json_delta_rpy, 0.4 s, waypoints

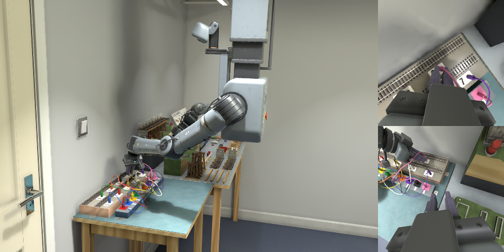R 473 -330 196, 55 33 -76, 51 -86 0, 22. L 639 -144 77, 37 -38 -85, -70 -71 1, 10. Base. Camera -160 1652 735, 24 -95 -20, -97 -25 3

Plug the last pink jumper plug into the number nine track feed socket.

{"right": {"position": {"x": -0.1, "y": 0.0, "z": 0.0}, "rotation": {"roll": -0.7, "pitch": 0.5, "yaw": -0.1}}, "left": {"position": {"x": -0.7, "y": 1.2, "z": -5.7}, "rotation": {"roll": 0.5, "pitch": -0.3, "yaw": -0.1}, "grip": 0.00}, "base": {"forward": -0.1, "left": 0.2, "turn_left": 0.0}}
